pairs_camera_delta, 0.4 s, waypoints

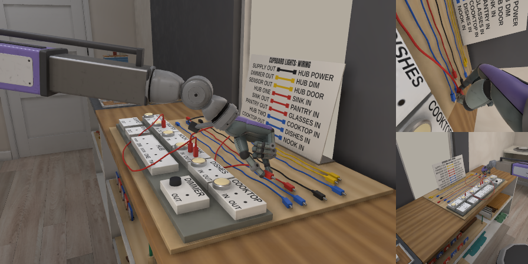R 147 87 706, 30 93 -21, 85 -16 49, 0, tips 14 40 121, 16 63 122, 6 34 79, -8 28 67, -16 30 58. Base. Camera 1212, -1 -95 -30

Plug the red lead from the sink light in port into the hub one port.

position x=-65 y=-78 z=+18 rotation rx=+17.4 ry=-5.3 rz=+10.8 thumb thumb_x=+2 thumb_y=+12 thumb_z=-5 index index_x=+2 index_y=-12 index_z=-3 middle middle_x=+0 middle_y=-1 middle_z=-6 ring ring_x=+0 ring_y=+1 ring_z=-4 little little_x=+0 little_y=+0 little_z=+1 | base forward=+0 left=+0 turn_left=+0.0
